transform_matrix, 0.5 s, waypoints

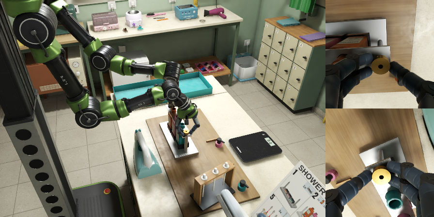R 584 -265 168, 0 0 -100, -95 30 0, 20, tips 0 -19 146, 12 19 147, -12 18 147. L 584 -26 168, 1 0 -100, 15 99 0, 22, tips 0 21 146, 12 -19 146, -12 -18 147. Base. Camera 236 -1160 1006, 21 78 -59, 96 -28 -3
right matrix: -0.301 -0.954 -0.004 0.584 -0.954 0.301 -0.001 -0.265 0.002 0.003 -1.000 0.168; gripper: 0.020; thumb: 0.000 -0.019 0.146; index: 0.012 0.019 0.147; middle: -0.012 0.018 0.147
left matrix: -0.988 0.152 0.005 0.584 0.152 0.988 -0.001 -0.026 -0.005 0.000 -1.000 0.168; gripper: 0.022; thumb: 0.000 0.021 0.146; index: 0.012 -0.019 0.146; middle: -0.012 -0.018 0.147
base: 0.000 0.000 0.000

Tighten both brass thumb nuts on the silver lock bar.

right matrix: -0.847 -0.532 -0.002 0.584 -0.532 0.847 0.007 -0.267 -0.002 0.007 -1.000 0.167; gripper: 0.002; thumb: 0.000 -0.010 0.143; index: 0.012 0.011 0.145; middle: -0.012 0.010 0.144
left matrix: -0.649 0.761 0.002 0.583 0.761 0.649 -0.005 -0.026 -0.005 -0.002 -1.000 0.167; gripper: 0.013; thumb: 0.000 0.016 0.144; index: 0.012 -0.013 0.146; middle: -0.012 -0.011 0.146
